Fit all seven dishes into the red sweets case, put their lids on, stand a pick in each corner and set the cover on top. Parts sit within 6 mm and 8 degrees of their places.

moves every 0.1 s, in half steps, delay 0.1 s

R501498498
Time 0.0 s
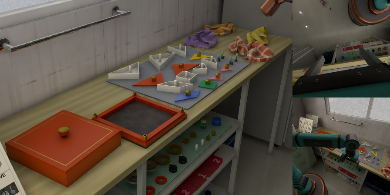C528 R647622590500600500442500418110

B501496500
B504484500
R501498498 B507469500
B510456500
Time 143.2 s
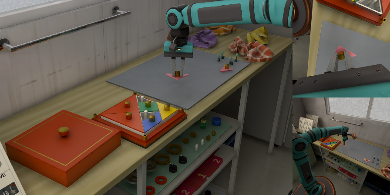C528 R528656590500600500402500519020

R400498420500548500500
R399498422499548502500
R400500423499548502500
R406502426499546502500
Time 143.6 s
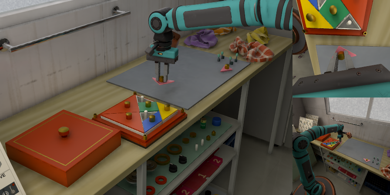C528 R512656577500600500410500544020

R421508436499540502500
R437514449500532500500
R460520468500520500500
R478522482
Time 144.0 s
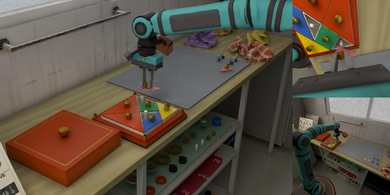C528 R500658567500600500422500563020

R493520492499504502500
R499516497
hold
R500504500
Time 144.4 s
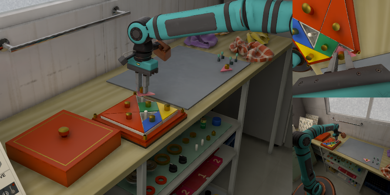C528 R498661566500600500424500565020

hold
hold
R503498499
hold
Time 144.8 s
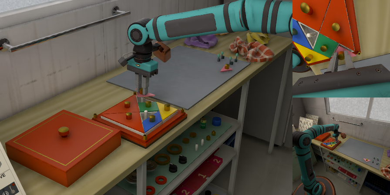C528 R498662566500600500424500565020

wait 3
R503502499500498500500
R503508499
R503518499500496500500
R502524501500498500500
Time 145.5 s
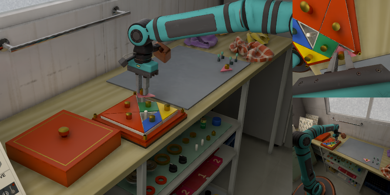C528 R498663566500600500423500564020

R502526501
R503524499
R503520499
R503514499
